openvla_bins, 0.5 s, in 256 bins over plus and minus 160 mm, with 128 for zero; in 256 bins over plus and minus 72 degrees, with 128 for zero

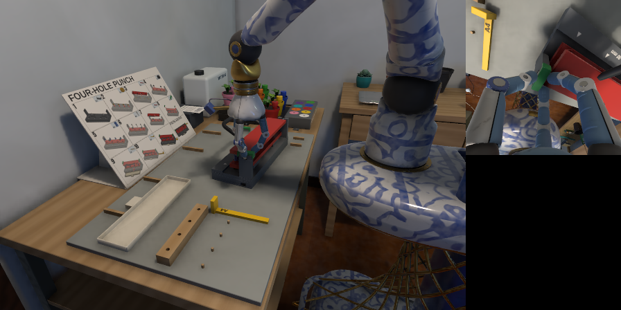R 37 -16 756, 4 89 45, 45 -42 79, 18, tips 0 -19 147, 13 8 145, -15 9 146. Base. Camera 453, -3 -89 -45

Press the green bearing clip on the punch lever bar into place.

128 121 124 128 128 128 20 128 128 128 127 127 129 129 128 128 128 128 128
